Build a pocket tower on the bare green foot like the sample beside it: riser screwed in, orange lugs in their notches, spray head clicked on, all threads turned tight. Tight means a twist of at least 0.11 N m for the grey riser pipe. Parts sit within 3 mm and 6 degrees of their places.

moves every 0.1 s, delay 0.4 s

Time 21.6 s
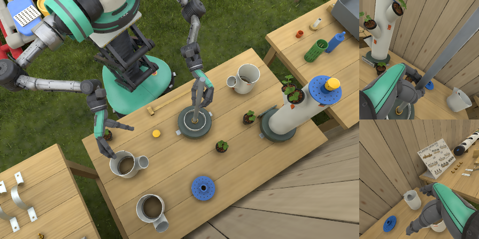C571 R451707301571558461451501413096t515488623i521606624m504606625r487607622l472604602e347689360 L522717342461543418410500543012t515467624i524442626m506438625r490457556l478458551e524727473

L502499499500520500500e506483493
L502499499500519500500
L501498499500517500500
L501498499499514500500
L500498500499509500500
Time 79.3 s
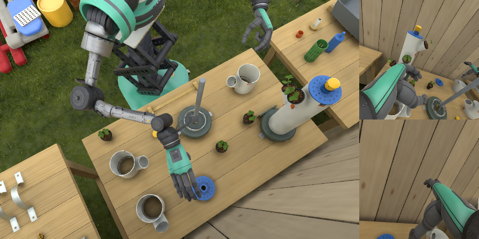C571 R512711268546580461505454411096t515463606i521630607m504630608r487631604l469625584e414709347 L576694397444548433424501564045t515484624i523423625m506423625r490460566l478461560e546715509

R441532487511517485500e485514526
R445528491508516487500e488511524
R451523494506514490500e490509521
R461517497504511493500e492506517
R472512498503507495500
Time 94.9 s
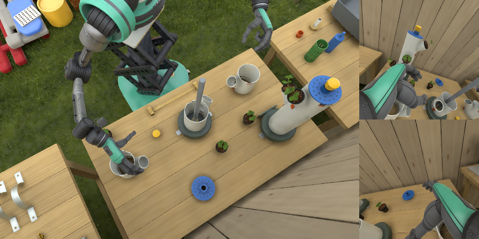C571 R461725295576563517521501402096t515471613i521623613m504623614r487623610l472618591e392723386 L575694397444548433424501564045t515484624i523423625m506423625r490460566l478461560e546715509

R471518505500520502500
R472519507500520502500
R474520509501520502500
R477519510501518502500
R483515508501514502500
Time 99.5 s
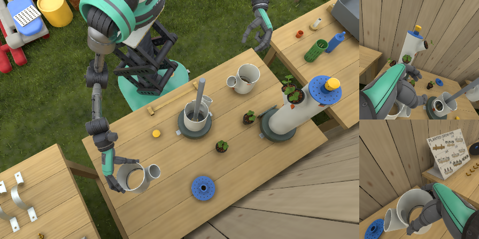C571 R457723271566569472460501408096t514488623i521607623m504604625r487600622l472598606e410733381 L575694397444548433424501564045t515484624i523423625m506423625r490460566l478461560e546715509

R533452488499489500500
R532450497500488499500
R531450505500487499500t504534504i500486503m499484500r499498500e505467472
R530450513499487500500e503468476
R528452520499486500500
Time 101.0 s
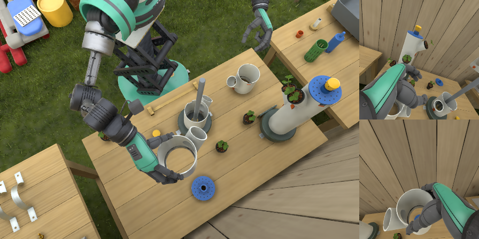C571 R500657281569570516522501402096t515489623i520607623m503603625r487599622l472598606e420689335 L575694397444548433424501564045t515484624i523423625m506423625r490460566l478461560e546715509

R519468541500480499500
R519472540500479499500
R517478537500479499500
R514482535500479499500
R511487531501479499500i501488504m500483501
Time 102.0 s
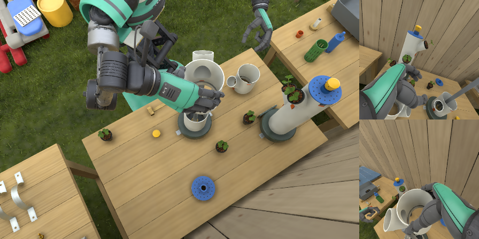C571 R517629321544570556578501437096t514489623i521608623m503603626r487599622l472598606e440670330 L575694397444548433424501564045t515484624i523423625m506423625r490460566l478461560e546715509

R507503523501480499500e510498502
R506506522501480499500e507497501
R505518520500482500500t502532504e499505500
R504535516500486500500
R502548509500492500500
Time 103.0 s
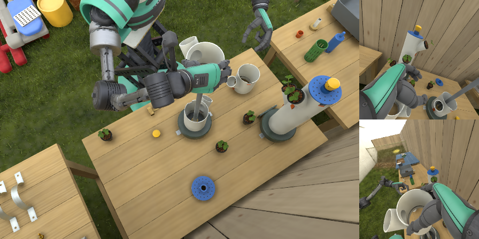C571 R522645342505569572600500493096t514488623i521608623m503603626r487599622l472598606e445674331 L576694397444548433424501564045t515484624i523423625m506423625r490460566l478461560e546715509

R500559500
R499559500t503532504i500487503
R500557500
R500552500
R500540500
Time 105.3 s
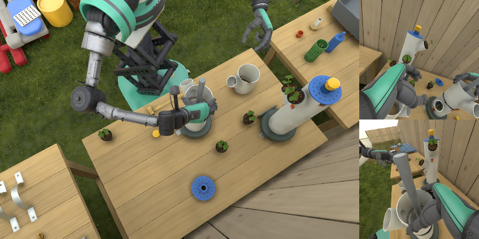C571 R521707342505573568600502491096t515488623i520607623m503603626r487599622l472598606e419696338 L576694397444548433424501564045t515484624i523423625m506423625r490460566l478461560e546715509

R500506500
R500504500t500531504r500496501
R500502500
hold
hold
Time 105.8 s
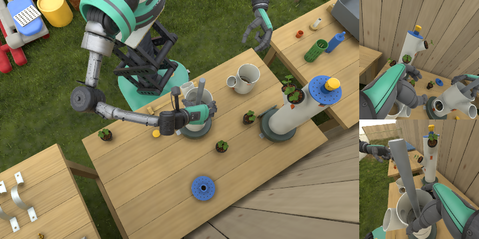C571 R521712341504575566600502491096t515488623i520607623m503603626r487599622l472598606e419697338 L575694397444548433424501564045t515484624i523423625m506423625r490460566l478461560e546715509

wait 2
Lt500501500i500497500
Rt499530505i501491503r501497501 Lt500514501i500483499m500491500r500500504l501500501
Lt500532497i499465493m499472497r498491529l501500515
Lt500543487i498457485m498462491r495456547l497479540
Rt499530505i501491503r500498500 Lt500537482i498469485m498460484r496424536l492437538
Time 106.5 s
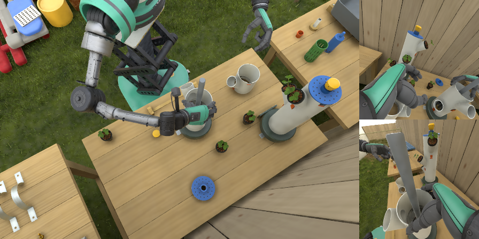C571 R521712341504575566600502491096t515488623i521607623m504603626r486599623l472598606e419697339 L575694397444548433424501564046t515484624i523423625m506423625r490460566l478461560e546715509

Lt499521486i499482488r498426508l489417506
Lt500509492m499486492r502458493l493443487
Lr502482492l500478485
Lr501491495l501494493
R500501500t499514504i501495502m500491501r500499500l500501500 L502506502t500496504i500505504m500506504r501501502l502499499
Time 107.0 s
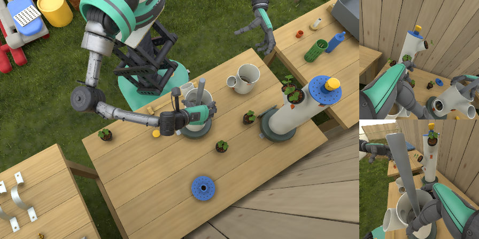C571 R521712341504575566600503491096t515488623i521608623m504603626r487599623l472598606e419697338 L575694397444548433424501564096t514534609i521374609m504374611r486390614l471401603e546715509

R499502500t501500500i500499500m500499500r500500501l500501500 L506516504500499499500m500506505r500503504
Rt500499500i500500499m500501500r500501500 L511530507501498499500t500495504m500506504r500504504
R500502500t499500500i500501499m500502500r500502500l500501499 L516541510502498499500t500496503i500503503
R500496496t498499500i500503499m500502500r500503500l500503499 L520547511502497499500t500498501i500499500m500501500
R499487489t498498499i500503498m500502498r500503500l500504498 L521548511502497498500t500492505i499503502m500502501
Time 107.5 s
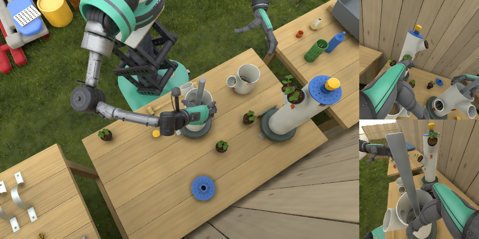C571 R521713341504575566600503491096t515487622i521609623m504603626r487599623l472598606e419697338 L576696397444548433423501564096t515534609i521373609m504373611r487373608l471380589e546715509

R499478481t498491495i500508495m500508495r500512495l500508496 L521548511503496498500t500499501i499500500m500499500
R498473476t499488493i500512491m500514491r501513493l499517488 L522548511503496498500t500494503i500504502m500502501
R496476470503502499500t501489493m500513493r501515491l500514490 L522548511503497498500t500503498i500500501m500499500
R493484462507505499500t499495496i500504497m500508495r500510494 L520546510503497498500t500498502i500501501m500501501
R490497457511508498500t500498498i500500501r500506496l499504496 L516539508502497499500t500491504i500504502m500503501
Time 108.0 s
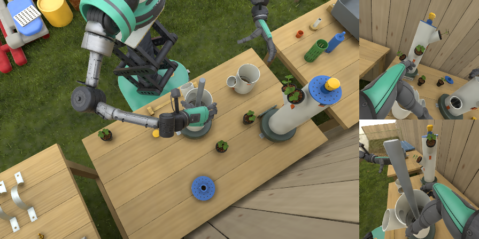C571 R521710338504575566600503491096t515484622i521611621m504607625r487604623l473601604e419696338 L585718402448552432421501561096t515527614i521377612m504377614r487376610l471380590e541720513

R488508457513508497500t500500499 L511528506501498499500t500503498i500499500m500499500
R489514463512507497500 L507516505501498499500i500498499
R493512474509506497500 L503507502m500498499
R496508485505504498500 L501502501
hold
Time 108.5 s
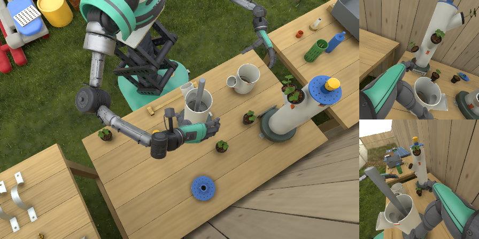C571 R518703318513565575598502482096t515473614i521622614m504622616r487622612l472615594e425695336 L596742407453556432418500557096t515522617i521380614m504379615r487376610l471380590e537723512

L500500501
L500500500
R500500500
hold
hold
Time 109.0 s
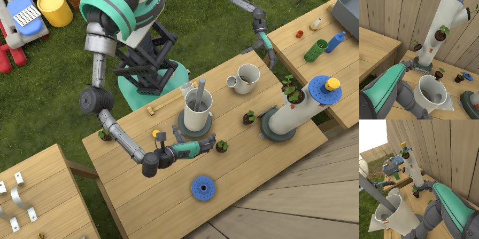C571 R516706311519557580597500476096t515474615i521621615m504622616r487622612l472615594e427697337 L597744408454557431417501556096t515529613i521377613m504377614r487376610l471380590e537723512

L493506490500501500500t500496503i500504504m500504504r500506504l501505505
L487513480
L484518476i500506504m500505504r500505504l500505505
L486517478t500498501i500508505m500506504r500504503l500505504
L488515482i500507504m500506503r500505503l500505504
L490512486t500498501i500506503m500506503r500505503l500505503
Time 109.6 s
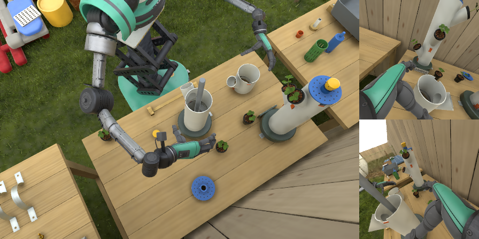C571 R516706311519558579597501476096t515474615i521621615m504622616r487622612l472615594e427697337 L594746404454557432418500557096t515527615i521380616m504380617r487380613l472384594e536725510

L495507492t500496502i500506503m500505503r500505503l500504503
Lt500495503m500504503r500504503l500505503
Lt500496503i500499500m500504503r500505503l500504503
L499500501t500496502m500505502r500505502l500504503
Lt501499500m500506501r500506501
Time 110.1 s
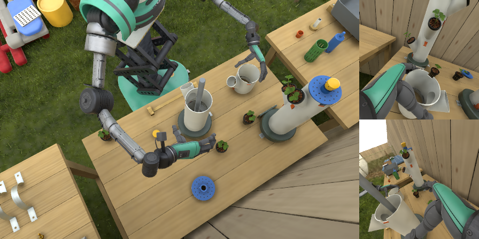C571 R516706311519558579597501476096t515474615i521621615m504622616r487622612l472615594e427697337 L589753396454557432418501557096t515523617i521390621m504388622r487387618l472392599e534727505

Li500499499m500506500r500505501l500503502
Lm500506500r500506500
Lt500494502i500505502m500501500r500502500
Lt500481505i500512504m500504501
Lt500470506i500517505m500507501
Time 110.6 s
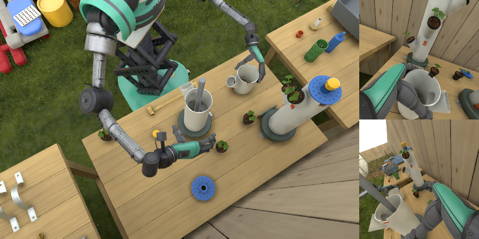C571 R516706311519558579597501476096t515474615i521621615m504622616r487622612l472615594e427697337 L589753396454557432418501557096t515518619i521388621m504395625r488395621l472397603e533727505

Lt500472504i500515504m500512501r500502501
Li499516504m500513501r500508501
hold
hold
hold
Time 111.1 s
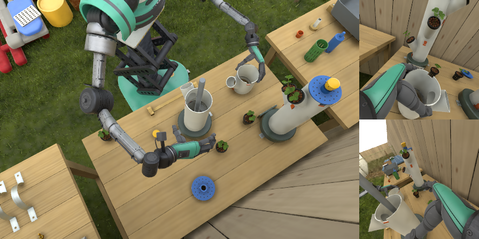C571 R516706311519558579597501476096t515474615i521621615m504622616r487622612l472615594e427697337 L589753396454557432417501556096t515512622i521393623m504396625r488397621l472399604e533727505

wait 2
L501501500
Lt497474503m501512501r501505501
L501501500501500500500
hold
Li500515504r500507501
L500499500
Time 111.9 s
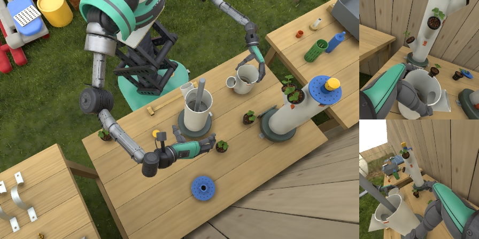C571 R516706311519558579597501476096t515474615i521621615m504622616r487622612l472615594e427697337 L589753396454557432418501557096t517512622i521394623m504397625r487399622l472399604e533727505

L500488500
L499474499t496475503i499517504m500513501
L498458498500501500500
L496450497
L495445496500502500500
L493444494499503500500t497476503m501515501r502508502
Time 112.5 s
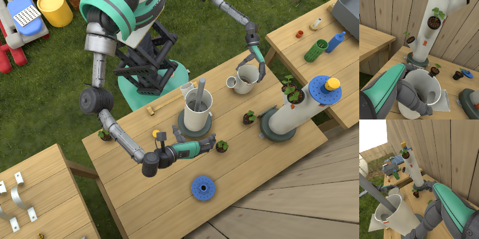C571 R516707311519558579597501476096t515474615i521621615m504622616r487622612l472615594e427697337 L589751396454557432418500557096t516511622i521393623m504396625r487398621l472399604e535726506

L492443493499503500500
L491443493500503500500t496477502e517482495
L491442493500503500500
L490442493500503500500
L490443493499503500500t496479502i499520505m502516501r501508502
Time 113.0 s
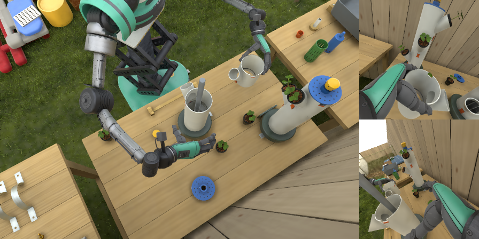C571 R516706311519558579597501476096t515474615i521621615m504622616r487622612l472615594e427697337 L586725394452557433419501559096t515511623i521391622m503395625r487397622l472399604e541721506

L491443493499503500500
L491443492500503500500
L489443492500503500500
L487443491499503500500
L487444490499503501500
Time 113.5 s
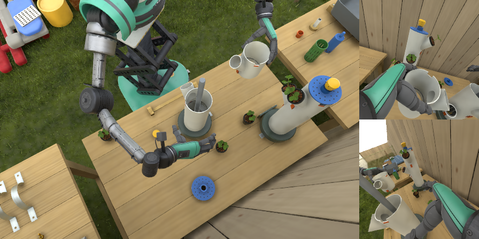C571 R516706311519558579597501476096t515474615i521621615m504622616r487622612l472615594e427697337 L582699391449557436422501562096t515510623i521391622m504394625r487396622l472399604e548713502

L485445488499503501500
L484446487500503500500
L481447486t497480502i499521505m501517501
L479448485499502500500
L475450483
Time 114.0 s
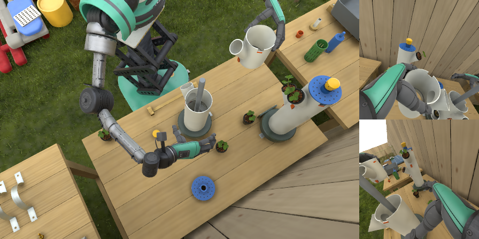C571 R516706311519558579597501476096t515474615i521621615m504622616r487622612l472615594e427697337 L576670386446557438425501566096t515510623i521391622m504394625r487396622l472399604e556700491

L473453480499501500500e502461481
L469457477499501500500e501459486
L466461476499501501500e500457490
L463466473e497457490
L462470471499500501500e492464484
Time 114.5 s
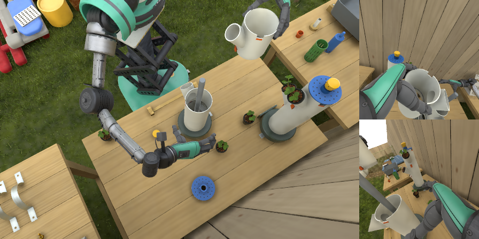C571 R516706311519558579597501476096t515474615i521621615m504622616r487622612l472615594e427697337 L565644379443556440428501569096t515510623i521391622m504394625r487396622l472399604e559683479

L460477468e487473476
L458486465499501500500t498481502i499522505e484482473
L459501464500502499500e484490473
L462515464e486498477
L468529468500501500500e492501485
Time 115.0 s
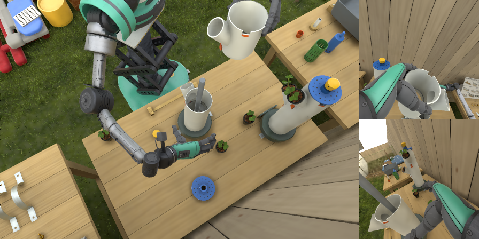C571 R516706311519558579597501476096t515474615i521621615m504622616r487622612l472615594e427697337 L547625366441555441429501571096t515510623i521391622m504394625r487396622l472399604e557661471

L475538474500501500500e497509493
L485548485500501500500e503521499
L493553494500501500500
L499557499
L500557501
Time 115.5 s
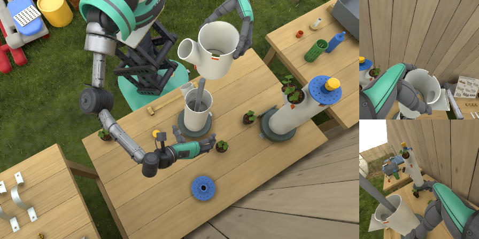C571 R516706311519558579597501476096t515474615i521621615m504622616r487622612l472615594e427696337 L527628348440556442431501572096t515511623i521391622m504394625r487396622l472399604e550656460

L500555501
L499551501e504527512
L499539501e502519509
L499526501
L500513501
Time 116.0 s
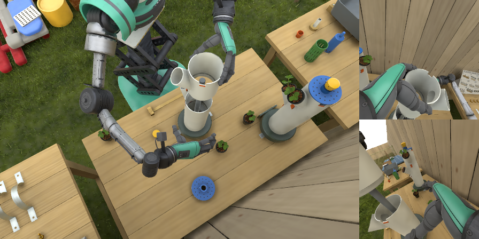C571 R516706311519558579597501476096t515474615i521621615m504622616r487622612l472615594e427697337 L523655343440556443432501573096t516511623i521391622m504394625r488396622l472399604e552671462

L500505500
L500500500
Li498523505
hold
hold
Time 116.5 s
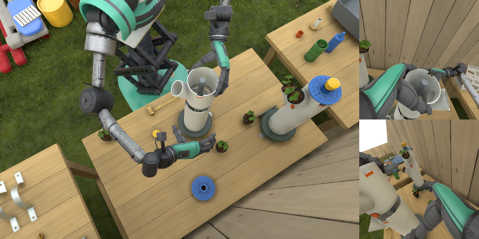C571 R516706311519558579597501476096t515474615i521621615m504622616r487622612l472615594e427696337 L523673344440556443432501573096t516511623i521391622m504394625r488396622l472399604e553682466

hold
hold
L500498501
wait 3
L499505500500501499500
L498510500500502499500
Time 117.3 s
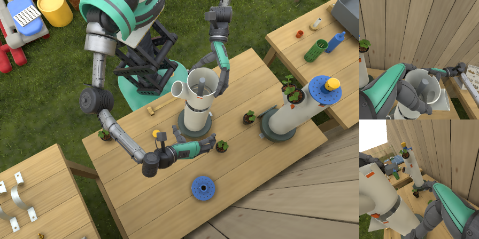C571 R516706311519558579597501476096t515474615i521621615m504622616r487622612l472615594e427697337 L523673343440556443432501573096t516511623i521391622m504394625r487396622l472399604e553682466

L498513501
L498511501
L499510501
L500508500
L500507500
L500506500t496480502i499523505r502507501
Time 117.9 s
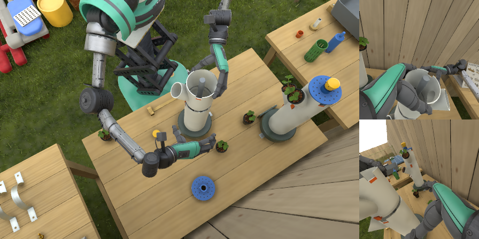C571 R516706311519558579597501476096t515474615i521621615m504622616r487622612l472615594e427697337 L522677344439557444433502575096t516511623i521391622m504394625r487396622l472399604e553683466

hold
L500501501
L500500501
hold
hold
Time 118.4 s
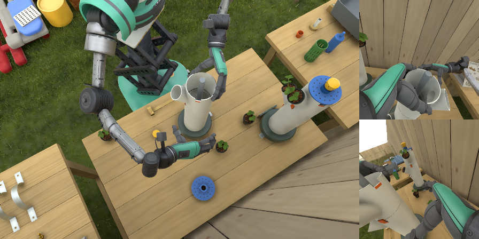C571 R516706311519558579597501476096t515474615i521621615m504622616r487622612l472615594e427697337 L522681343439557444433502575096t515511623i521391622m504394625r488396622l472399604e553686467

hold
L500500500
L500501500
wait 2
Ri499499500m500499500
Rt500501502i498495503m500485503r500491503l500502499
Rt502506505i496490506m500445494r500457504l501481510
Rt501511507i495487508m501431473r501426480l504445508
Rt502511506i496489506m502447460r502435455l507428481
Rt501508504r500468456l505449456
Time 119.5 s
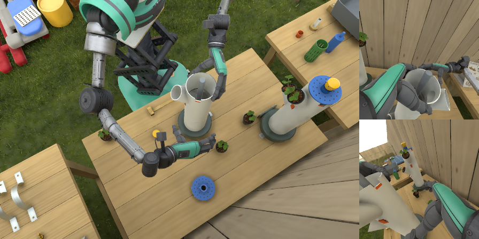C571 R516706311519558579597501476096t515474615i520619616m504617617r487620613l472615594e427697337 L522681343439557444433502575096t516511623i521391622m504394625r488396622l472399604e553686467

Rt498504502i499497501r501492478l502481461
Rm501498493r501499492l501499484
Rr501500496l501500498
R500502498500502500500t500505501i500496501r501500496l501500498 L500501500t498490502i499512504m501508501r500504501
R499506493500507500500t500510501i500490501m500500499r500500498 L500502500t501500500i500500501m500500501r500500501
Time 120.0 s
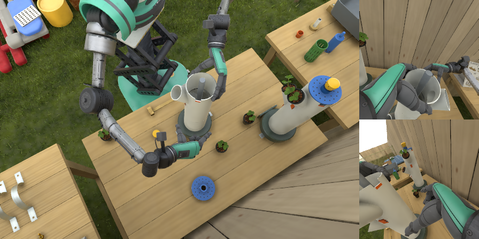C571 R516706311519558579597501476073t517487623i515605624m506544579r489541571l478538565e427697337 L522681343439557444433502575096t516511623i521391622m504394625r488396622l472399604e553686467

R498512488500512500500t500515501i500488500 L500502500500500500500t500501500i500499500m500499500r500499500l500499500
R498517484499517501500t500513500i500491499 Lt499501500i499501500m500499499r500499500l500498499
R498521482499519501500t500506500i500498499 L503498503t499500500i499502499m500498498r500498499
R498521481499520500500t500503500i500497500l500500499 L509492508t499500500i499500498m500497498r500497499l500497498
R498522482499520500500 L515485514t499506497i499492494m500492495r500491495l500493495
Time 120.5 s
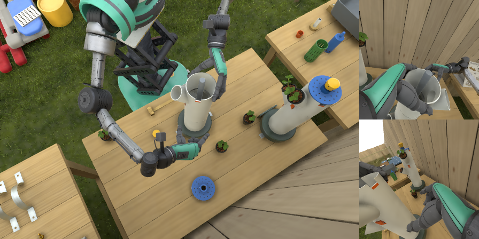C571 R516708309524558578595501470059t515496624i515595626m506544574r490540566l479539560e425697337 L522682344439557444433502575096t517512623i522386621m504393626r488395622l472399604e553686467

R498522483499521501500 L518481518t499512493i500486490m500487491r500487492l500488491
R498523483499521501500e481503509 L521481523t500512492i500487491r500490494l500488491e511491520
R499524483499521501500e483503508 L522483528500501500500t498507495i500494496m500495497r500492495
R499525483499520501500e486503507 L523489532t500502498i500500501
R499525483499520501500e489502506 L522496535i500503502l499496496
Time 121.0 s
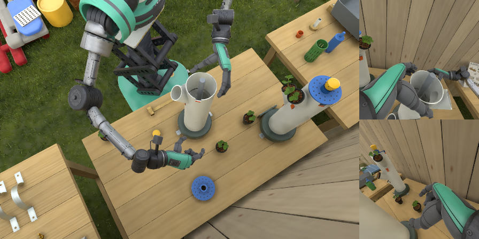C571 R515719300548559565580501440045t515506624i515588625m506544574r490540566l479539560e415700341 L526678347440557444433502574096t516518620i521383617m504386621r488389619l472395602e554686470

R499526482499521501500 L518500532500500500500i500504503
R499527483499521501500 L512500525i500504503l499496496
R499529483499521501500 L507501515i500502502
R499529483499520501500 L503500506
R500529483499520501500e505513505 Ll499496496
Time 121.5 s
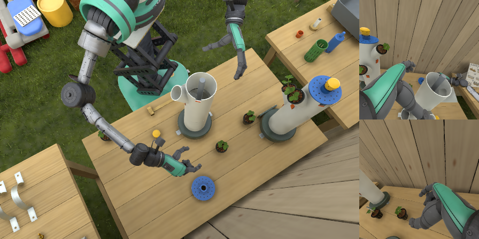C571 R515732290566561543553501415045t515506624i515587625m506544574r490540566l479539560e407701345 L538673362439557444434502575096t515527614i521376612m504379616r488378612l473387596e560684483

R500529483500521501500
R500531483500521501500
R499531483500521501500
R499531483500521501500
R500530483500521501500
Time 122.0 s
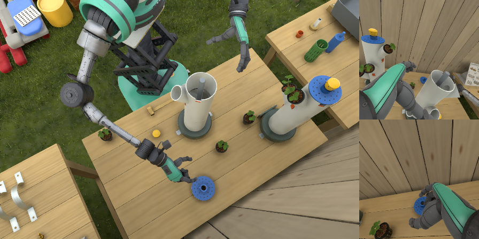C571 R515746280576563516521500402045t515506624i515587625m506544574r490540566l479539560e406702346 L541673368440557444434502575096t516527614i521379615m504379616r488378612l472385595e561685490

R501527486501518502500
R501520490501513501500
R500512494500508501500
R499506498500505501500
R499502499
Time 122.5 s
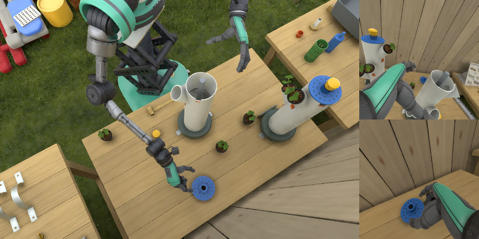C571 R515761270576564489486500401045t515506624i515587625m506544574r490540566l479539560e420723359 L541673368440557444434502575096t516527614i521379615m504379616r488378612l472385594e561685490

hold
hold
hold
R510509498t500505500i500494500
R521518495
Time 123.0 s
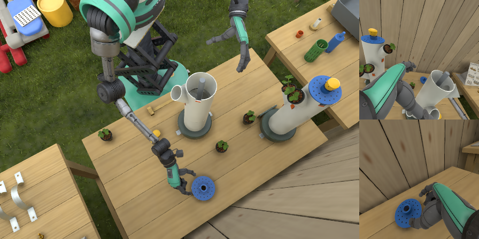C571 R515766268574565481475500403045t515506624i515587625m506544574r490540566l479539560e429729363 L541673368439557444434502575096t516527614i521379615m504379616r488378612l472385594e561685490

R526522494t500505500i500494500
R524520495t500504500i500495500
R519517496500500500500t500504500i500495500
R515513497t500503500i500495500
R508507498t500504500i500495500
R503502499t500504500i500495500
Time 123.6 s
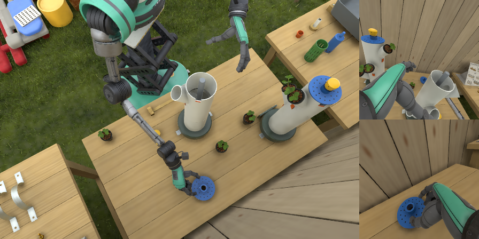C571 R522772266574565482476500403037t515511624i515581625m506544574r490540566l479539560e437729362 L541673368440557444434502575096t516527614i521379615m504379616r488378612l472385594e561685490

Rt500504500i500496500
Rt500504500i500496500
Rt500504500i500496500
Rt500504500i500496500
Rt500504500i500496500
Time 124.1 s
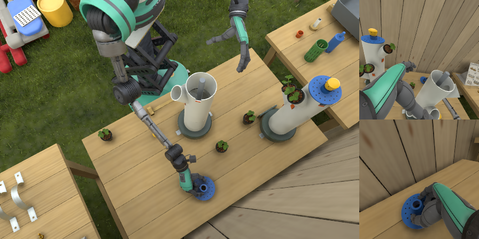C571 R529777264574565482476500403026t515517624i515573625m506544574r490540566l479539560e447727361 L541673368439557444434502575096t516527614i521379615m504379616r488378612l472385594e561685490

Rt500504500i500495500
Rt499500500i499500500
Rt501509498i501491497m500500499r500500499l500501499
Rt502519495i503482494m500500497r500500497l501500497
Rt502526492i504476491l501500497
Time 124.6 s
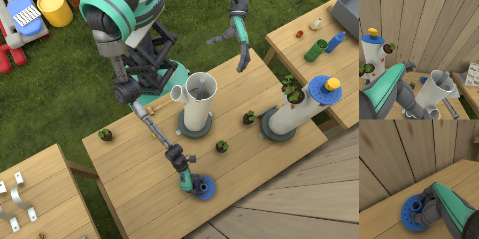C571 R529777264574565482476500403018t515522624i515568626m506544574r490540566l479539560e447727361 L541673368439557444434502575096t516527614i521379615m504379616r488378612l472385594e561685490

R500498500m500500497r500500497l501501497
R500486501i503476492m500500497r500500497l501500497
R500473501m500500497r500500497l500500498
R499459503500498500500t503524493m500500497r500500497l500500498e480498495
R498451507500497500500e475496492
R497446512500495500500i504476491m500500497r500501497l500501498
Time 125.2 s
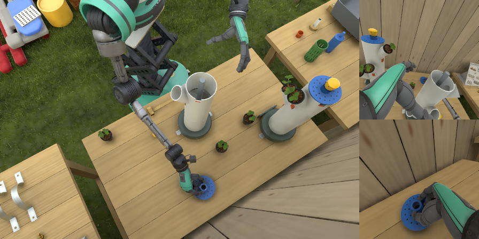C571 R529777265574565482476501403016t515525624i516566625m506544571r490540563l479539556e447727361 L541673368439557444434502575096t516527614i521379615m504379616r488378612l472385594e561685490

R497445517500493500500
R496444519500492500500m500500497l500501498
R496444520500492500500
R496445520500492500500m500501498r500501499l500501499
R496444520500492500500e481486487
